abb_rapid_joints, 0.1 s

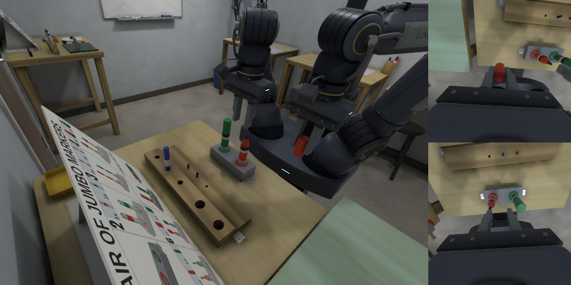R joints -31 24 11 87 -20 84 46, 395 -20 181, 0 -1 -100, -1 -100 1, 33. L joints -23 9 1 94 -18 85 27, 386 152 198, 0 -1 -100, -1 -100 1, 24. Torso joints 373. Base. Camera 789 292 468, -55 -58 -60, -76 65 7
T_ROB_R: MoveAbsJ [-30.5,23.9,11.2,86.6,-19.7,84.2,46.5], vmax, fine, tool0;
T_ROB_R: g_MoveTo 33.0;
T_ROB_L: MoveAbsJ [-23.2,8.8,1.5,94.3,-18.2,85.4,26.9], vmax, fine, tool0;
T_ROB_L: g_MoveTo 23.7;
Set_torso [373.1];
Set_base [0.0,0.0,0.0];

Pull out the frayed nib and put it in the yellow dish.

T_ROB_R: MoveAbsJ [-32.7,26.4,11.8,85.1,-19.6,83.8,49.0], vmax, fine, tool0;
T_ROB_R: g_MoveTo 25.8;
T_ROB_L: MoveAbsJ [-21.2,7.1,0.3,95.0,-18.7,85.5,23.7], vmax, fine, tool0;
T_ROB_L: g_MoveTo 0.0;
